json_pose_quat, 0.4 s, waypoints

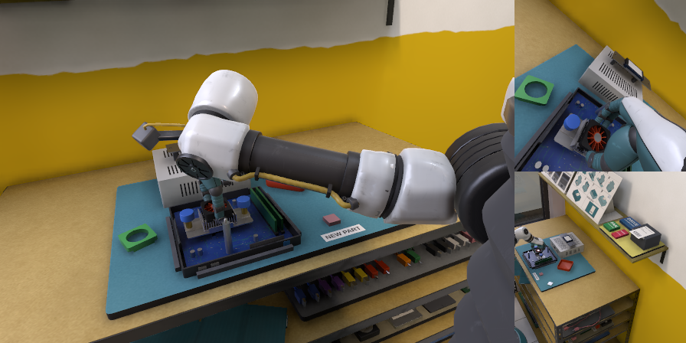R 460 -328 68, 0 0 -100, 58 -82 0, 43, tips 15 16 124, 24 75 125, 6 75 125, -10 40 58, -21 41 53. Base. Camera 233 118 356, 28 -86 -42, -96 -27 -7
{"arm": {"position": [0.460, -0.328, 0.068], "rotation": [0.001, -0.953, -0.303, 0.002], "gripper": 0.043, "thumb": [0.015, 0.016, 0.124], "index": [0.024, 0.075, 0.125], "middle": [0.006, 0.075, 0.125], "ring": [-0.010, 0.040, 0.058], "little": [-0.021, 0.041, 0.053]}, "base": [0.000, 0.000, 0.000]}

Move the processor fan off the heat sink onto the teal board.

{"arm": {"position": [0.432, -0.348, 0.096], "gripper": 0.029, "thumb": [0.016, 0.028, 0.122], "index": [0.023, 0.068, 0.124], "middle": [0.007, 0.068, 0.123], "ring": [-0.010, 0.041, 0.057], "little": [-0.021, 0.041, 0.052]}}
